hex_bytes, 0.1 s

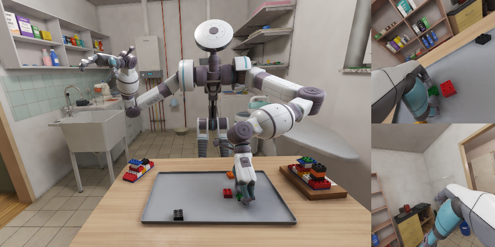R -402 -13 863, 11 54 -84, -85 -39 -36, 119, tips 21 -14 152, 30 130 154, 6 130 155. L 191 478 551, 0 100 -2, -4 3 100, 13, tips 24 -34 134, 26 -80 136, 9 -54 90. Camera 482, -1 29 96, 100 5 0

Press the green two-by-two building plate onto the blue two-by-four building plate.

800800800800800800000800800800800800800800800800800800800800800800FFF800800800800800800800800800
